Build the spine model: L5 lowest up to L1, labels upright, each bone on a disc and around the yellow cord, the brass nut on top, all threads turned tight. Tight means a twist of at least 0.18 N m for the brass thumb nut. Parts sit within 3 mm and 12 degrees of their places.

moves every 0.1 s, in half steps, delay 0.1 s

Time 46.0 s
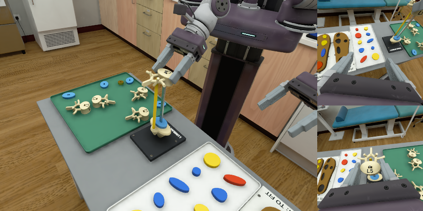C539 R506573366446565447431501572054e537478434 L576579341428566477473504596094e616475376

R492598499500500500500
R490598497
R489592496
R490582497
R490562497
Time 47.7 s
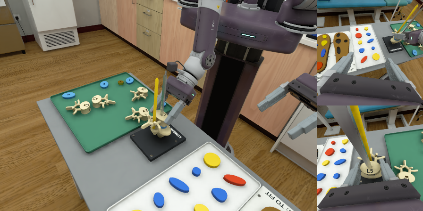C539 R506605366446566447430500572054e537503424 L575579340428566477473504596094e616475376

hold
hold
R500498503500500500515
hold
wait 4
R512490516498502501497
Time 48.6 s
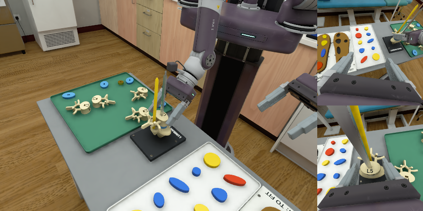C539 R506605366446566447430500572069e537503424 L575579341428566477473504596094e616475376

R521480534498504501500
R517472568499512498500
R499472597499524498500
R460484605500534500500
R421498601500540500500
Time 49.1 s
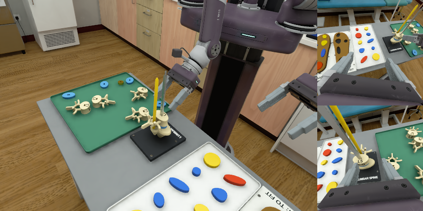C539 R506599384439566456443501582066e540496431 L575579341428566477473504596094e616475376

R401506597500544500500
R398508597500548500500
R396508598501548502500
R399506598500546503500
R399506598500544503500
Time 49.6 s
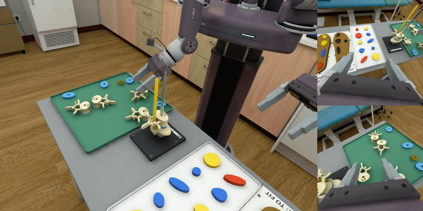C539 R480601409426566484480502598066e526496432 L575579341428566477473504596094e616475376

R401508597500540503500
R401506594500532503500
R403508593501520504500
R403510590501510504500
R408518584501504504500e398522531 Le501500502
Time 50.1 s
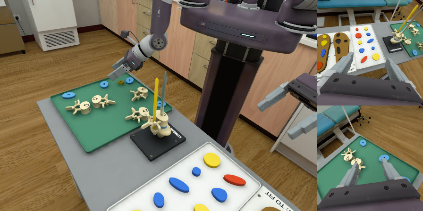C539 R453604433423564501503502600066e506499441 L575579341428566477473504596094e616475376

R429534568501502504500
R450552546501502504500
R472548526
R493536511500500503500
R501520504
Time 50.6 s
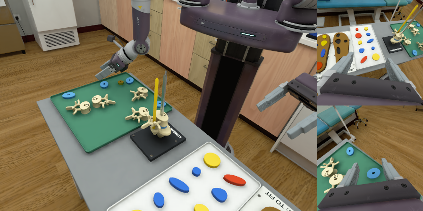C539 R441614443422562502504501600066e493508445 L575579341428566477473504596094e616475376

hold
hold
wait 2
R501498502500500500490
hold
hold
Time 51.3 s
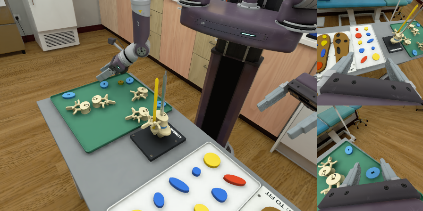C539 R441616444421562502504501600056e492512445 L575579341428566477473504596094e616475376

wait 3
R502522503501502494500
R505544504500504490500
R504548502499504493500
R501540502
R501524502
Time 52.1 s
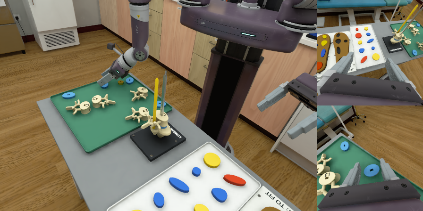C539 R441623444424565504506501600056e491517445 L575579341428566477473504596094e616475376

hold
hold
hold
R501498502500500500489
hold
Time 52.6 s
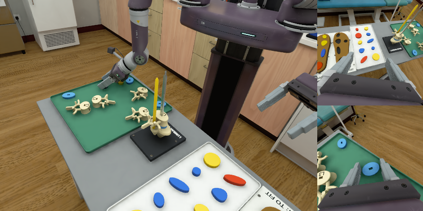C539 R442627444425566504506501600056e491520444 L575579341428566477473504596094e616475376

hold
hold
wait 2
R501474502
R504448499
R515420486500496500500
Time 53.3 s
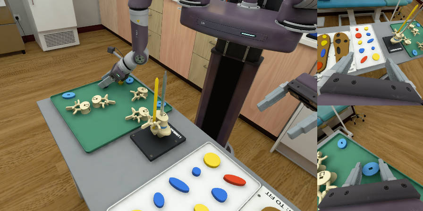C539 R442625444425566504506501600049e491518445 L575579341428566477473504596094e616475376

R527402469500492500500
R542398450500488500500
R555406437500486500500
R562414427500486500500
R566422419500486500500
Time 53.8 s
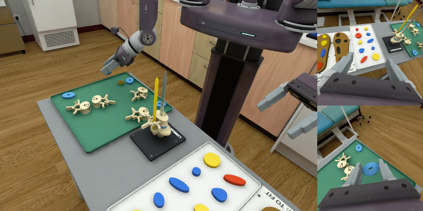C539 R450601434425566498498501600049e501495441 L575579341428566477473504596094e616475376

R569426416500484500500
R572426417500482500500
R572426417499482498500
R570428418499482498500
R571428415502482499500
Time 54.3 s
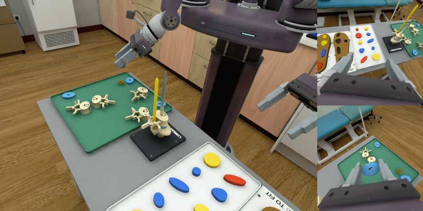C539 R469581412426566487484501599049e519476435 L575579341428566477473504596094e616475376

R571428415500482500500
R572428417500484500500
R574432415499484498500
R577440410499484498500
R579452409500484500500
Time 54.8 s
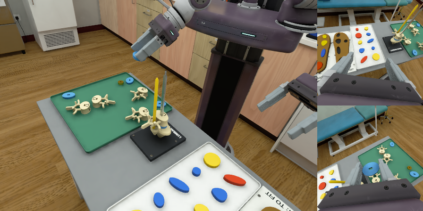C539 R488562389429566476469501595049e533463434 L575579341428566477473504596094e616475376

R574474415500486500500
R564496425499490498500
R545510447499494498500
R530514470
R513510487
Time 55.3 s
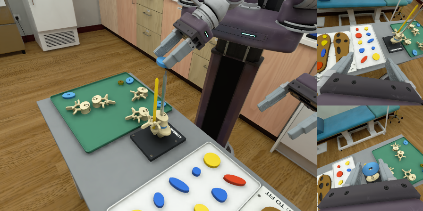C539 R506558368431566469460501592049e542464426 L575579340428566477473504596094e616475376

hold
hold
hold
hold
hold
R496500501
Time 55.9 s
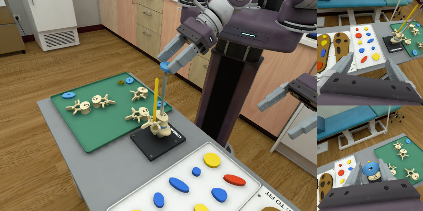C539 R507559367432566469459501591049e542465425 L575579341428566477473504596094e616475376

R493502501
R493502501
R493504501
R496506501
R498508501
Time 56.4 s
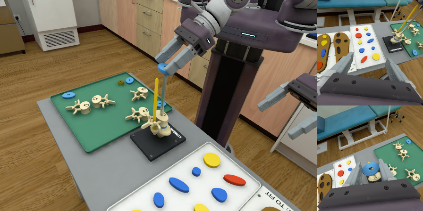C539 R505560366432566469459501591049e542465424 L575579341428566477473504596094e616475376

R500508503
R500506503
R500502503
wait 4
R499498506
hold
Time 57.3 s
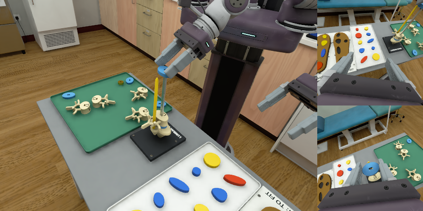C539 R505562366432566469459501591049e542467423 L575579341428566477473504596094e616475376

hold
hold
R500506503
R500518503
R500532503
R500544503
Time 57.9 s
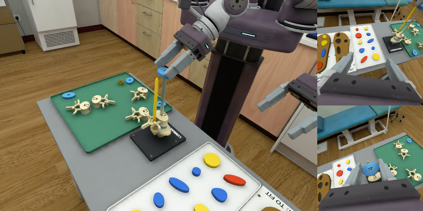C539 R505564366432566469459501591049e542468423 L575579341428566477473504596094e616475376

R498562504
R498580504
R500590503
R500594503
R500584503
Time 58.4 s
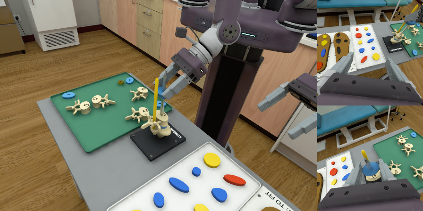C539 R505584366431566469460501592049e543486413 L575579341428566477473504596094e616475376

R500570503
R500552503
R500534503
R500520503
hold
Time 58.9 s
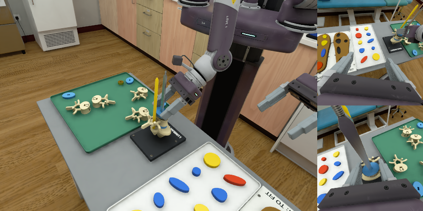C539 R505599366431566469460501591049e543497409 L575579341428566477473504596094e616475376

hold
R500498503
hold
hold
hold
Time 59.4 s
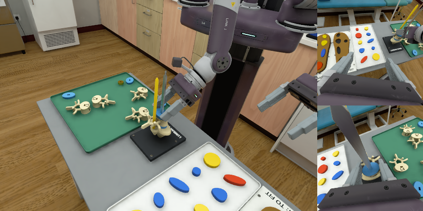C539 R505600366432566469459501591049e543497409 L575579340428566477473504596094e616475376

R500498503500500500515
hold
hold
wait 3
R516492511500500500503
R533486523
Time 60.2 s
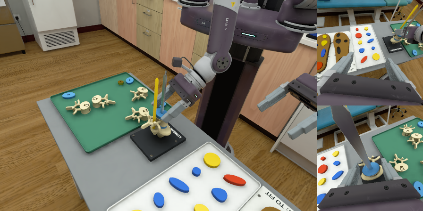C539 R505600366432566469460501591064e543497409 L575579341428566477473504596094e616475376

R534480547500500497500
R518482572502500496500
R473496579504500492500
R432516575504502489500
R413532570504502489500
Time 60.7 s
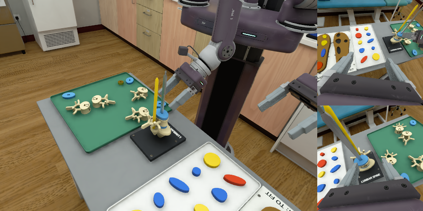C539 R509596379434569469459501591067e545490415 L576579341428566477473504596094e616475376

R418542564504502492500
R440550546504502495500
R463554531504500495500
R482548516
R495534509
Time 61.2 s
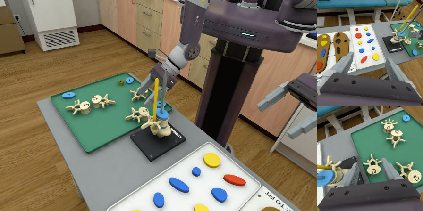C539 R490610393439575473460501592067e527499418 L575579341428566477473504596094e616475376

R500516503
R501504502
hold
hold
hold
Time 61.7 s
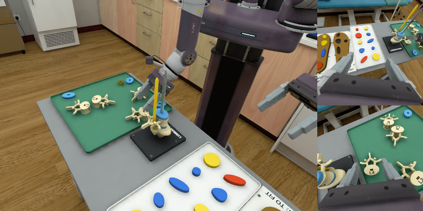C539 R490613393439575473460501592067e527502418 L575579341428566477473504596094e616475376

hold
hold
hold
R501500502
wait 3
R500518500499502498500
R500540500
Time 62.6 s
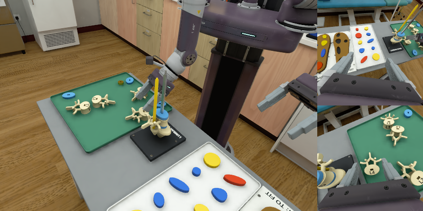C539 R490614393439575473460501592067e527502418 L575579341428566477473504596094e616475376

R501546502
R501538502
R501522502
R501508504
R501500504
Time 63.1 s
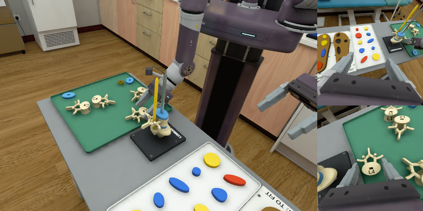C539 R490623393439575473461501592067e527511416 L575579340428566477473504596094e616475376

hold
R498498501500500500483
hold
hold
hold
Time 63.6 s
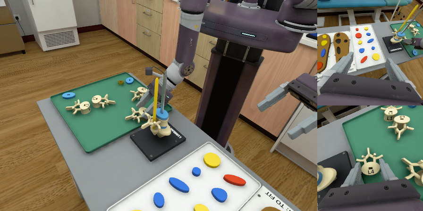C539 R490623393439575473461501592052e527511416 L575579341428566477473504596094e616475376

hold
R501498502500500500496
R501498502
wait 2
R500476503
R500448503
R502416499498498501500
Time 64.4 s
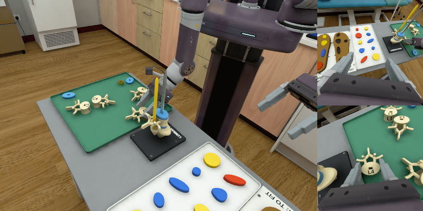C539 R491622393440575473461501592052e527510416 L575579340428566477473504596094e616475376

R505392494498494501500
R507378489500490500500
R509372485501488502500
R511372481501488502500
R511372479500488500500
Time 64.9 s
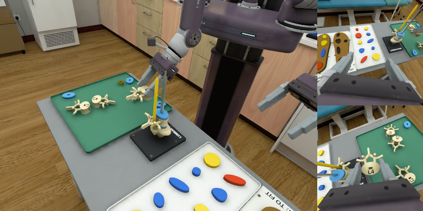C539 R492594391442575468454502589052e529483424 L575579341428566477473504596094e616475376

R514372476500488500500
R519374473501486502500
R528384461501486502500
R536398445500488500500
R544438433500490500500
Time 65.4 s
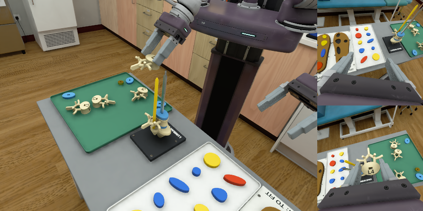C539 R499558382446575461443501582052e534454439 L575579341428566477473504596094e616475376

R546480429500492500500
R537506443
R523514464
R509508485
hold
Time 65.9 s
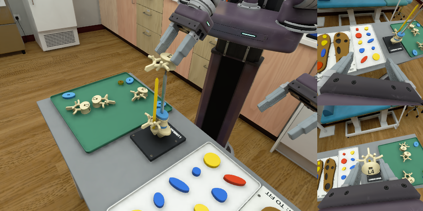C539 R507555368448575459439501579052e537455432 L575579340428566477473504596094e616475376

hold
hold
hold
hold
R497500500500498500500
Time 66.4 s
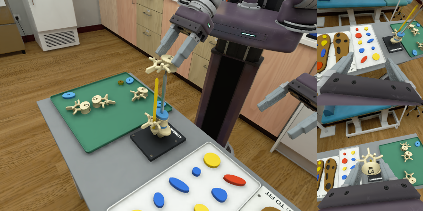C539 R508555367448575459439501579052e537456432 L575579341428566477473504596094e616475376

R495502496
R492504496
R491504495
R495504496
R497506500
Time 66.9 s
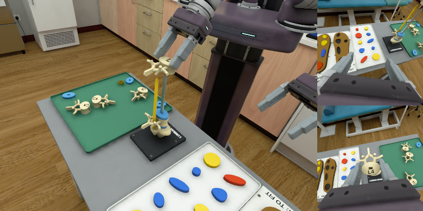C539 R506556366448575458438501579052e537457430 L575579341428566477473504596094e616475376

R500508503
R500508503
R500506503
R500502503
hold
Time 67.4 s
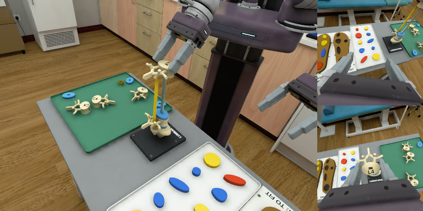C539 R506559365448575458438501579052e537459429 L575579341428566477473504596094e616475376

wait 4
R499498506
hold
R500498503
hold
hold
R500506503
R500518503
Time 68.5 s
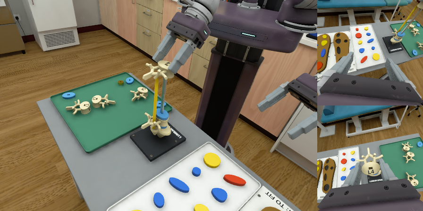C539 R506559365448575458438501579052e536459429 L575579341428566477473504596094e616475376

R500532503
R500552503
R500584503
R498620504
R494596499500500497500
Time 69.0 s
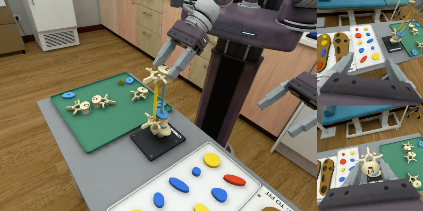C539 R506567366447573458438501579053e537465424 L576579342428566477473504596094e616475376

R493582498
R493574498
R493562498
R493548498
R494532495
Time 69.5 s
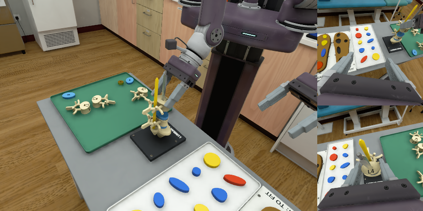C539 R506591366448574458439501579052e536485415 L576579341428566477473504596094e616475376

R494518495
hold
hold
R498500501500500500500
hold
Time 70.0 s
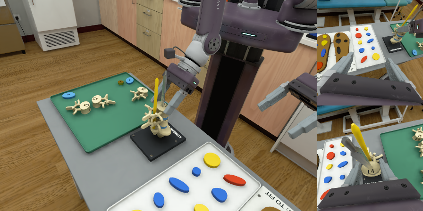C539 R506594366448575459439501579052e536487414 L575579341428566477473504596094e616475376

hold
hold
hold
R500498503
hold
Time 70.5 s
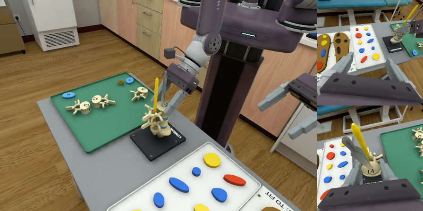C539 R506594366448575459439501579052e537486414 L575579341428566477473504596094e616475376

hold
hold
R500498503500500500515
hold
hold
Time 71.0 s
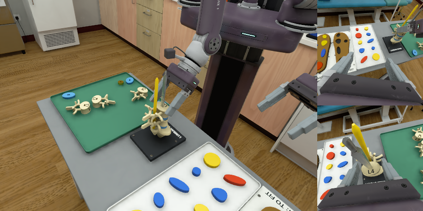C539 R506594366448575459439501579067e537486414 L575579341428566477473504596094e616475376

hold
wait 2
R513490513498500501497
R524482527500498500500
R520480553512488486500
R503484573526476472500
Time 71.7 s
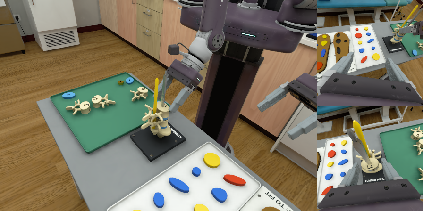C539 R509592369450576458437501578064e538484416 L575579340428566477473504596094e616475376

R462498575536468465500
R422512563539462465500
R400518557536456472500
R393518555531452481500
R391516552520452490500
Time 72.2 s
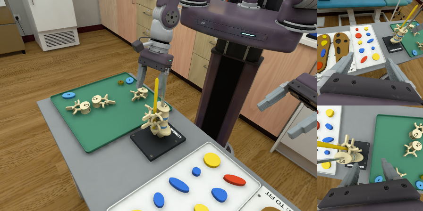C539 R490594387488596476412500548064e511474425 L575579341428566477473504596094e616475376

R390516550512450496500e409524530
R390514550503450500500
R387516547497450502500
R387516544492454503500
R388516541490456503500
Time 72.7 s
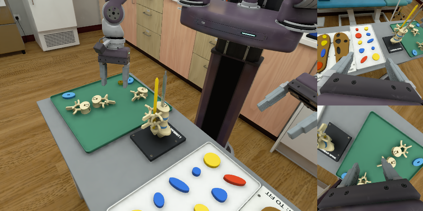C539 R464598399499597476400501508064e494481434 L575579341428566477473504596094e616475376

R388516541484460502500
R385514541480468500500
R387512540476482498500
R388514538472494496500
R389518536471500495500
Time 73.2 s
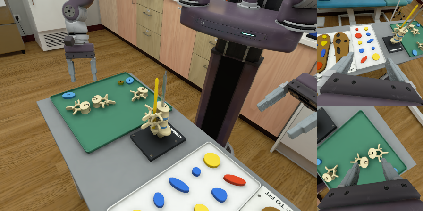C539 R430602411510590458402501479064e472502451 L575579341428566477473504596094e616475376

R396526532471502495500
R418540525473502498500
R447550513476502498500
R475548504484502499500
R493538498
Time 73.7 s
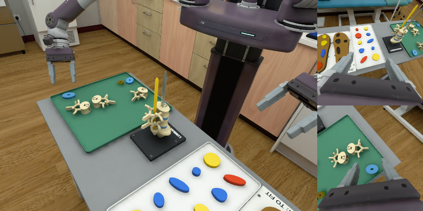C539 R412612417514579441402501478064e463527460 L575579341428566477473504596094e616475376

R499518496497502502500
hold
hold
R502498499500502500500
hold
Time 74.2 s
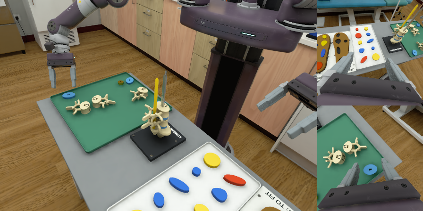C539 R411616417513578439402500479064e463536461 L575579341428566477473504596094e616475376

hold
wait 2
R503496498
hold
hold
R503498500
